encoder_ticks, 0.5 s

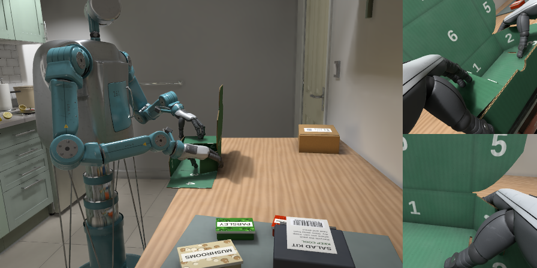R joints 9 31 -31 107 10 -34 69, 487 -125 875, 29 61 -73, 96 -23 18, 84, tips 16 -3 125, 21 96 126, 4 96 125. L joints 13 31 -36 130 18 -63 29, 401 75 929, 15 -26 -95, -88 41 -25, 82, tips 15 3 124, 21 -94 126, 4 -95 125. Torso joints 361. Base. Camera 585 -1217 1230, -10 97 -21, 99 10 -4
2151,2395,1698,3270,2162,1657,2831,84,16,-3,125,21,96,126,4,96,125,2196,2397,1633,3522,2250,1329,2380,82,15,3,124,21,-94,126,4,-95,125,361,0,0,2048

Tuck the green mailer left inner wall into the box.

2139,2385,1699,3254,2135,1675,2824,82,1,-2,122,21,93,126,4,97,125,2269,2353,1576,3495,2229,1155,2370,85,15,4,125,21,-98,126,5,-99,126,360,0,0,2048
